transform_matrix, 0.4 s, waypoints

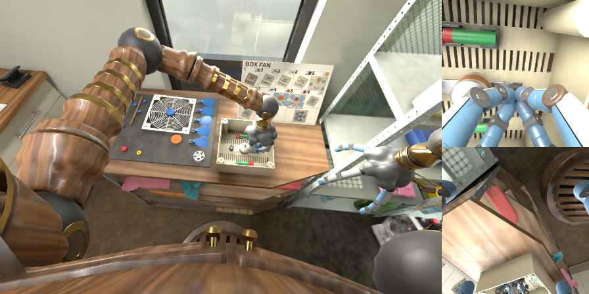R 365 -420 212, 9 15 -99, -25 96 12, 195, tips 0 -110 179, 109 0 179, 0 109 179, -109 0 179. L 553 -130 47, 0 -7 -100, 76 -64 5, 6, tips 0 13 179, 10 -1 179, -1 -13 179, -13 1 180. Base. Head 6 60. Camera 99 3 818, 49 5 -87, 10 -100 0
right matrix: -0.963 -0.254 0.087 0.365 -0.240 0.960 0.147 -0.420 -0.121 0.120 -0.985 0.212; gripper: 0.195; thumb: 0.000 -0.110 0.179; index: 0.109 0.000 0.179; middle: 0.000 0.109 0.179; ring: -0.109 0.000 0.179
left matrix: 0.646 0.763 0.004 0.553 0.762 -0.644 -0.067 -0.130 -0.049 0.047 -0.998 0.047; gripper: 0.006; thumb: 0.000 0.013 0.179; index: 0.010 -0.001 0.179; middle: -0.001 -0.013 0.179; ring: -0.013 0.001 0.180
base: 0.000 0.000 0.000
head: 0.098 1.050

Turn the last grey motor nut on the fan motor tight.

right matrix: -0.963 -0.255 0.087 0.366 -0.241 0.960 0.145 -0.420 -0.120 0.119 -0.986 0.212
left matrix: 0.345 0.939 0.000 0.553 0.937 -0.344 -0.067 -0.130 -0.063 0.023 -0.998 0.051; gripper: 0.003; thumb: 0.000 0.012 0.180; index: 0.013 0.001 0.180; middle: 0.000 -0.011 0.179; ring: -0.011 0.000 0.179
head: 0.096 1.050
